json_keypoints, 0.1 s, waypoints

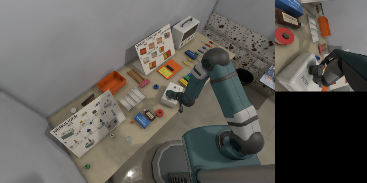R 481 141 920, 43 -30 -85, 58 82 0, 19, tips 15 22 124, 16 67 125, 7 44 63. Base. Camera -32 446 1904, 50 -4 -87, -8 -100 1
{"arm": {"points": [429.8, 176.7, 1022.6, 469.9, 125.2, 920.1, 492.3, 156.8, 920.3], "thumb": [14.9, 22.0, 124.3], "index": [16.1, 67.1, 125.1], "middle": [6.8, 44.3, 62.9]}, "base": [0.0, 0.0, 0.000]}

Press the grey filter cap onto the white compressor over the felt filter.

{"arm": {"points": [429.8, 176.9, 1020.2, 475.1, 131.8, 917.9, 488.7, 151.1, 918.2], "thumb": [17.0, 39.7, 120.4], "index": [18.1, 50.1, 120.2], "middle": [6.8, 43.8, 63.6]}, "base": [0.0, 0.0, -0.001]}
